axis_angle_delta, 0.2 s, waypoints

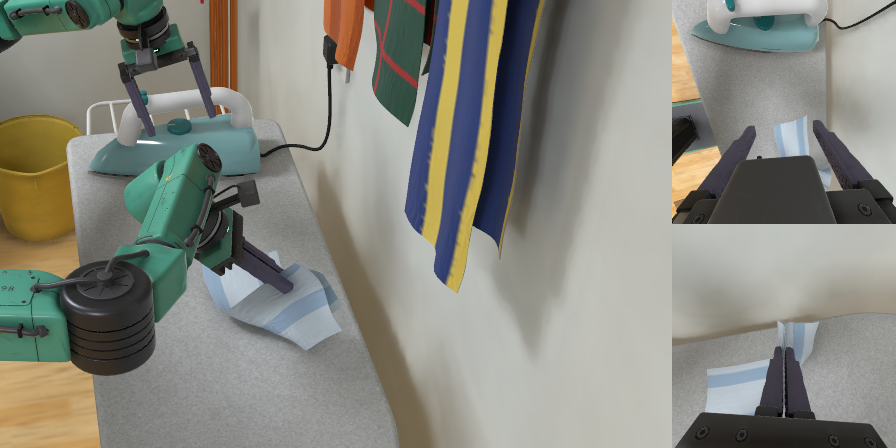R 555 -9 979, 70 -3 -71, -21 -96 -16, 2. L 455 241 1092, 27 -1 -96, 96 -3 27, 80. Camera 293 -1071 1954, 23 75 -62, 97 -25 6

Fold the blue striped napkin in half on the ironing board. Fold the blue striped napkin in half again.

right position: -1.3 10.6 -1.8; rotation: -0.70 0.03 0.71 58.0; gripper: 0.2
left position: 0.1 4.3 1.1; rotation: 0.04 1.00 -0.02 4.7; gripper: 8.0
